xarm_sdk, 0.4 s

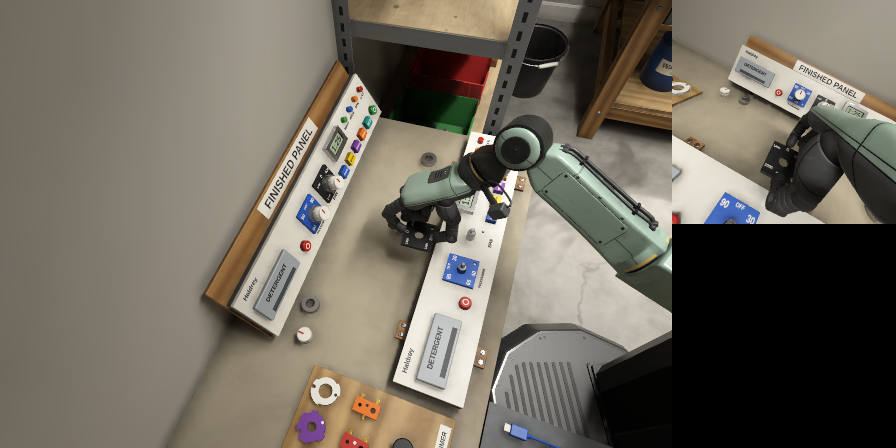R 483 -238 924, 8 22 -97, 95 -31 1, 30, tips 22 22 132, 21 90 132, 8 52 79, -13 49 70. Camera 562 160 1646, 10 -51 -85, -99 -2 -10
arm.set_servo_cartesian([483.0, -237.6, 924.4, 179.5, -13.7, 71.8])
arm.set_gripper_position(225)
arm.move_thumb(21.9, 21.7, 131.9)
arm.move_index(21.5, 90.3, 132.2)
arm.move_middle(8.1, 52.1, 78.6)
arm.move_ring(-13.2, 49.4, 70.4)

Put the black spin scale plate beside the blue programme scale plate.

arm.set_servo_cartesian([393.2, -248.7, 933.4, 179.9, -13.9, 69.7])
arm.set_gripper_position(116)
arm.move_thumb(22.2, 31.6, 129.1)
arm.move_index(22.4, 81.2, 129.4)
arm.move_middle(8.1, 54.4, 75.3)
arm.move_ring(-14.2, 51.9, 67.9)
